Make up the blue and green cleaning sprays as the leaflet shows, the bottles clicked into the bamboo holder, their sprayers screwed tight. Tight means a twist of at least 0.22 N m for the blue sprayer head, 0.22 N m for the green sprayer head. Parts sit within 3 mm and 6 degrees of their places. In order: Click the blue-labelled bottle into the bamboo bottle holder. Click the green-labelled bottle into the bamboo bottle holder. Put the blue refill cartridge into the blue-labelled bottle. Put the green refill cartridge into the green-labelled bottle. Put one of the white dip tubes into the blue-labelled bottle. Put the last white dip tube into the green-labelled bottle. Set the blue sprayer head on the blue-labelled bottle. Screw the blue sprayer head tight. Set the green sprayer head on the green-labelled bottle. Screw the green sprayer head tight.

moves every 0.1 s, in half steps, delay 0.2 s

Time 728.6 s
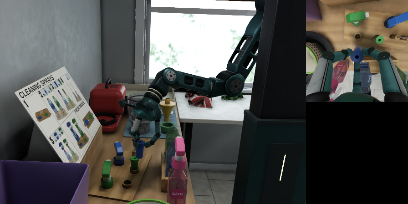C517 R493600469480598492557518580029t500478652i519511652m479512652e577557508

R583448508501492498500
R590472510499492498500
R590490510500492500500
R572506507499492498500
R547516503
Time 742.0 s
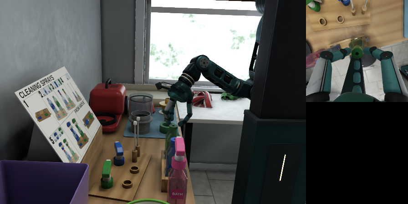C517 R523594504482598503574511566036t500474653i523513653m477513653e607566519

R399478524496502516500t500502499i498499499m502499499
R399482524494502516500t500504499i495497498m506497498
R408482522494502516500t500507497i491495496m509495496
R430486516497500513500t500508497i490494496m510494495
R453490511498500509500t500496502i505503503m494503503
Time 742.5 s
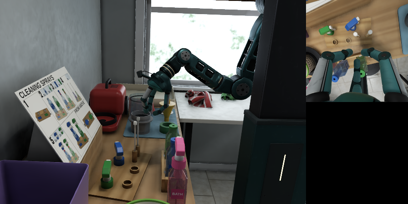C517 R498586509470595499573524564022t500479651i517510650m484509650e590563520

R476496505
R494498502499500502500t500493503
hold
hold
R500500500
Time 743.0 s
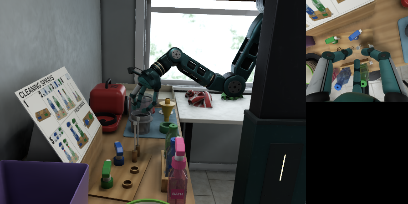C517 R489585511465594497572529563028t500477652i519511652m481511652e583561521

hold
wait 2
R498506499501500496500
R494512500501500489500
R487520499503500481500
R485528498503500474500
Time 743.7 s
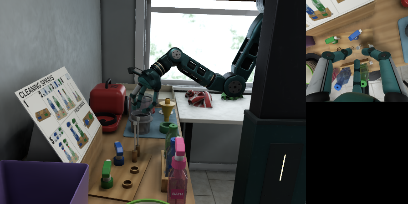C517 R489585511466594498572528563029t500477652i520511652m480511653e583561521

R483530499503500472500
R485530498501500475500
R491532498501500483500
R496534501502500491500
R500532500501500496500
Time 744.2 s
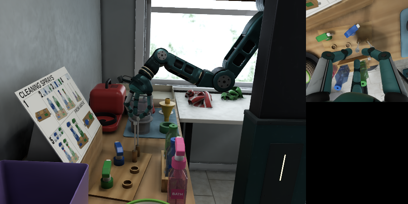C517 R486592511487599499576511564029t500477652i520511652m480511653e571555521

R500528500
R500518500
hold
hold
hold
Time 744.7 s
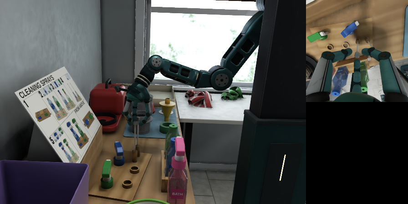C517 R486600511492600500577506564029t500477652i520511652m480511653e569554521

Rt500505500i496498500m504497500
hold
Rt500505500i496498500m505497500
Rt500505500i496498500m505497500
Rt500505500i496498500m505497500
Rt500505500i496497500m505497500
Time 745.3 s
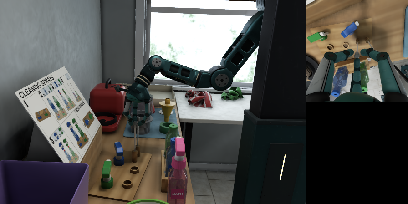C517 R486600511491600500577507564020t500482653i516509652m484509653e569554521

Rt500505500i496497500m505497500
Rt500501499i498499499m502499499
Rt500505497i493496496m507496495
Rt500509495i488493493m512493492
Rt500511494i486492491m514492491
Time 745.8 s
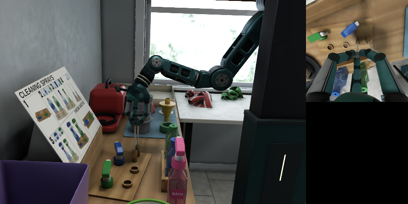C517 R486600511491600500577507564011t500486653i513507653m489506653e569554521

Rt500510495i487492492
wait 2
R500494500
R500482500e500484500
R500466500e500466500
R500456500e500456500
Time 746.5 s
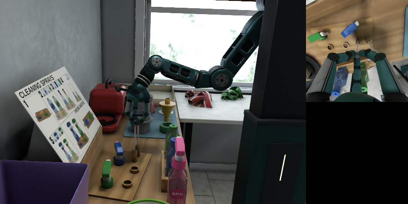C517 R486599511492600500577506564008t500488652i512507652m490506652e569554521

R500460500e502458499
R500472500e502468499
R500488500
hold
hold
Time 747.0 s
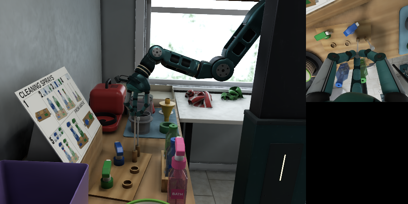C517 R486590511491600500577507564008t500488652i512507652m490506652e569545521

hold
hold
R502476499
R502452499
R510428491500498500500
R519414480500496500500
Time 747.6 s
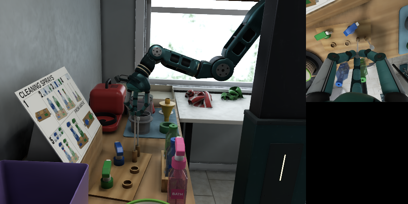C517 R486588511491600500577507564008t500488652i512507652m490506652e569545521

R536410465500492500500
R549416451499490498500
R555420445499490498500
R555424443499488498500
R560432440499486498500
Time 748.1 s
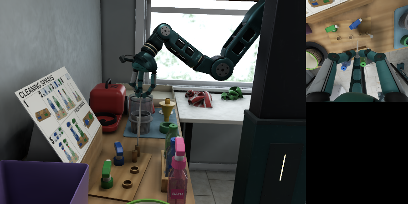C517 R492567504491600499573507568008t500488652i512507652m490506652e568544518

R565444434499484498500
R571462428499482498500
R574480425499480498500
R573494428501478498500
R565504434499480498500m512493493
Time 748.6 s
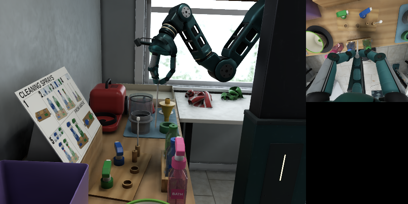C517 R509551487490600498564508577008t500488652i512507652m490506652e569544511

R547512452499486498500
R527516472499492498500
R511512489
hold
hold
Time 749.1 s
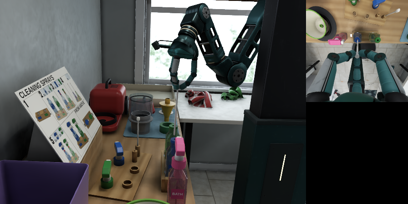C517 R523552473491600497552507585008t500488652i512507652m490506652e576547505

hold
hold
R499504498
R499510498
R502514499502498501500
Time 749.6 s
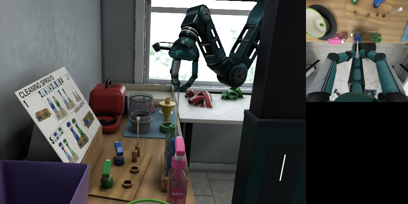C517 R523553472492600497552507585008t500488652i512507652m490506652e576547505

R502514499
R500516500500500500500
R500522500
R500538500
R500556500
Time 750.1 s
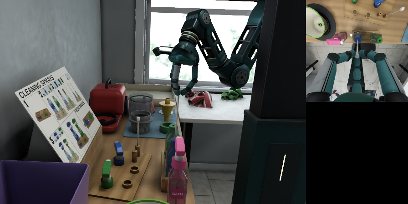C517 R523557472492600498551506586008t500488652i512507652m490506652e579548506

R500572500
R500582500
R502586499
R502586501
R501584502
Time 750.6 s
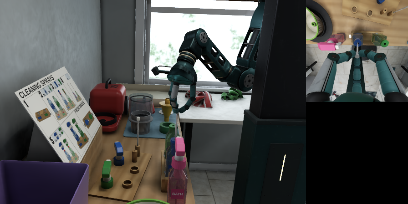C517 R523574472492600498551506586008t500488652i512507652m490506652e587552510

R500580500
R500562500
R500544500
R500528500
R500518500
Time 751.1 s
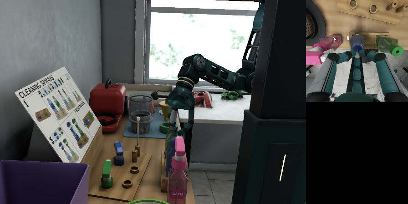C517 R523594472492600498551506586008t500488652i512507652m490506652e596554513

R500510500
hold
hold
R500500500
R500498500t500508496i490493494m509494495
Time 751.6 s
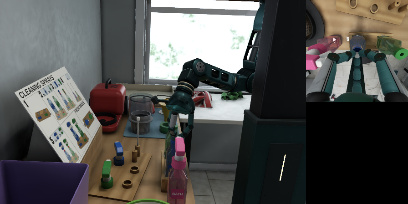C517 R523597472492600498551506586008t500488652i512507652m490506652e597554513

Rt500503499i497498499m503498499
Rt500499500i501500500m499500500
Rt500499500
Rt500498499i501501499m499501499
Rt500498499i502501499m498501499
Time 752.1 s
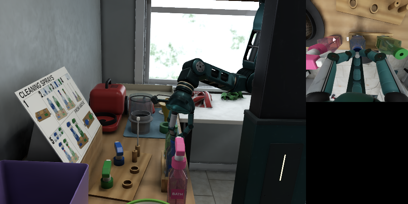C517 R523597472492600498551506586011t500486652i513508653m489506652e597554513

Rt500495500i504502500m495503500
hold
Rm496502501
hold
Rt500499500m498501500
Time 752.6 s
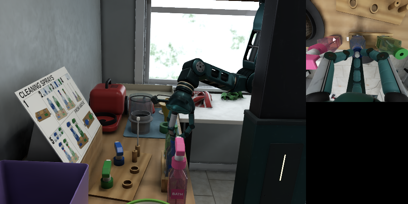C517 R523597472492600498551506586021t500481652i517510652m485509652e597554513

Rm499501500
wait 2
R500480500t500497500i503502500m497502500
R499460504500502500500
R489452520499506502500
R476454540498512507500
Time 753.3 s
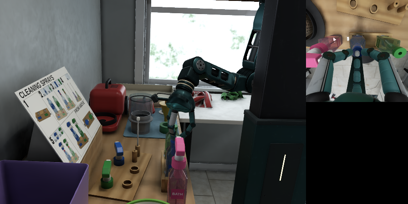C517 R523594472492600498552506585027t500478652i519511652m481511652e596554513

R463462562496520509500
R453472578496524509500
R449482585497526511500
R449486585497526513500
R451490584497526513500
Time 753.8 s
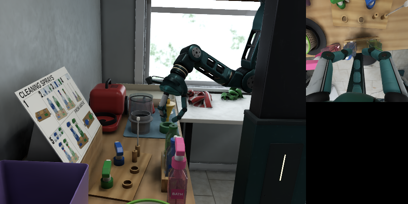C517 R515584486484599496564513576030t500477652i520512652m480512652e595554515

R449494585497524513500
R449502585497524513500
R450508582497524513500
R457508575499520513500
R462508565501516510500
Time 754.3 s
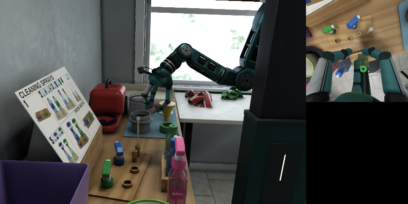C517 R501583509472596498577523559030t500477652i520512652m480512652e593554520

R472506547500514508500
R481504530500510506500
R492502515
hold
hold
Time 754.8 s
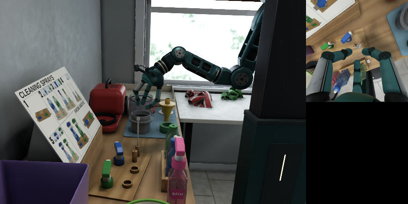C517 R493584523466594501582530549030t500477652i520512652m480512652e590553523

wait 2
R496506499501500496500
R492514500499500490500
R486522502499500482500
R484526502499500475500
R482530501499500473500
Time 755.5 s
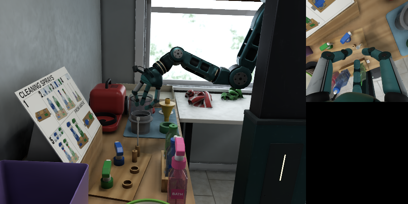C517 R492586523469595501583527549030t500477652i520512652m480512652e588553523

R484530500499500475500
R489532499499500482500
R496534499499500490500
R500534500
R501528502
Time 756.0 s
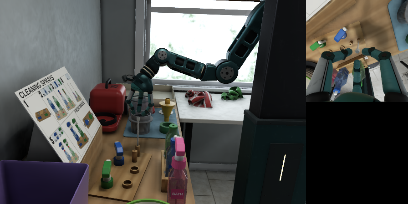C517 R488594523490599500587509549030t500477652i520512652m480512652e575548524

R501516502
hold
hold
Rt500502500i498499500m502499500
Rt500504500i496498500m504498500
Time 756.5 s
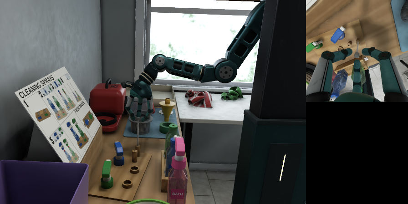C517 R488600523491600500587508549030t500477652i520512652m480512652e574547524

Rt500504500
Rt500504500i496498500m504498500
Rt500504500i496498500m504498500
Rt500504500i496498500m504498500
Rt500504500i496498500m504498500
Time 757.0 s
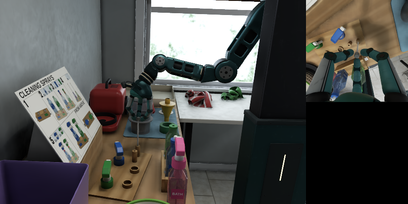C517 R488600523491600500587508549020t500482652i516509652m484509652e574547524

Rt500504500i496498500m504498500
Rt500504500i496498500m504498500
Rt500501500i498499499m502499499
Rt500505497i493496495m507496495
R500502500t500509495i488493492m512493492
Rt500510494i487492492m513492492
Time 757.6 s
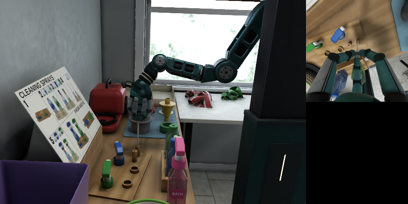C517 R488600523491600500587508549011t500486653i512507653m488507653e574547524

Rt500509495
hold
hold
R500478500
R500452500
R499426498
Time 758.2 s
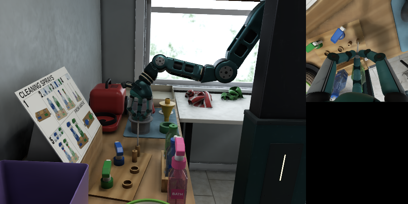C517 R488600523491600500587508549009t500488651i511506652m489507652e574547524

R501408498
R510398493
R525398487501502498500
R540404478501504498500
R548410472499504498500
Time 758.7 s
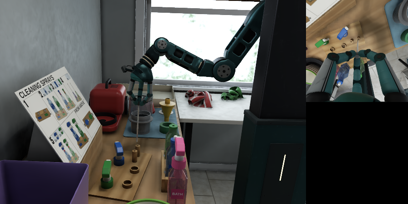C517 R489580522490600500587508549009t500488651i511506652m489507652e572546524

R555414468499504498500
R559418467499504498500
R568432462
R579452457
R585478453501498498500
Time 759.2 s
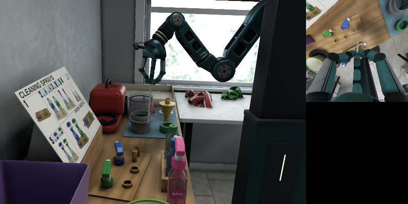C517 R502556515490600501589508546009t500488651i511506652m489507652e571546521

R583498454501496498500
R563510464499496498500
R538516479499496498500
R516514491
hold
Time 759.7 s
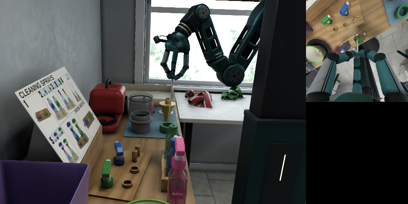C517 R522551504490600501588508547009t500488651i511506652m489507652e579549516

hold
hold
hold
R501504502499500498500
R501510502499500496500
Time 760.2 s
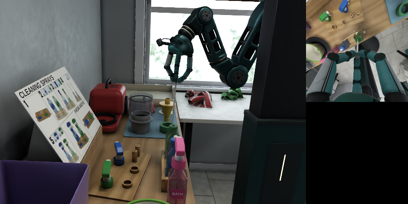C517 R524552503491600501587507548009t500488651i511506652m489507652e582550516

R501514502
R500514500
R500518500
R502526499
R502542499
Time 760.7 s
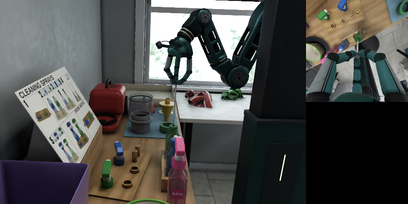C517 R524555503493600500588506548009t500488651i511506652m489507652e583551516

R500560500
R500574500
R500582500
R502584499
R502584499
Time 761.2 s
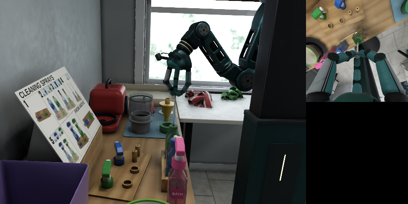C517 R524568503493600500588506548009t500488651i511506652m489507652e593554518

R502580499
R500574500
R500558500
R501542502
R501526502
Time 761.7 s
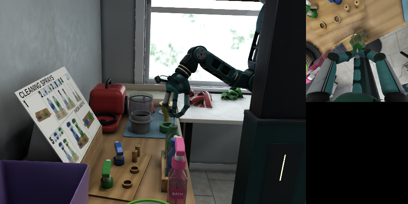C517 R524590503493600501588506548009t500488651i511506652m489507652e605556519

R500518500
hold
R502504499
R500500500
hold
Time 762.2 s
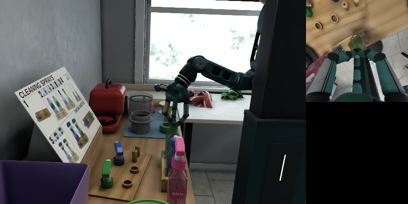C517 R524597503493600500588506548009t500488651i511506652m489507652e607556519

hold
hold
Rt500505498i494497497m506496497
Rt500501500i499500500m501500500
Rt500499500i501500500m499500500
Rt500498500i501501500m499501500
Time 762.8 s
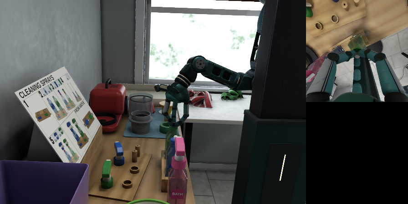C517 R524597503493600500588506548009t500487652i511507652m488507652e607556519

Rt500498499i502501499m498501499
Rt500498500m498501500
Rt500497500i503502500m497502500
Rt500496500
Ri503502501m497501501
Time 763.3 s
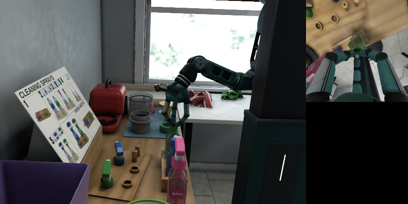C517 R524597503493600500588506548015t500484652i514508651m486508652e607556519

Rt500498500
hold
hold
R500478500t500494500i505503500m492504500
R494454502t500488501i510506500m486508500
R464444506502496501500t500488501i511506500m488507500
